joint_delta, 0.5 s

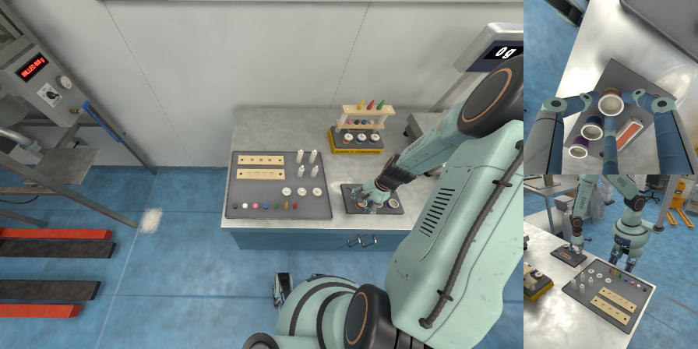R joints 27 40 117 9 19 -36, 359 -200 55, -2 0 -100, 100 2 -2, 37, tips 0 -27 145, 23 13 146, -23 12 146. Torso joints 286. Base. Camera 40 212 782, 52 2 -86, 3 -100 0

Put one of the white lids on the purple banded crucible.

R377454513462521655492t500504501i496498501m504498501
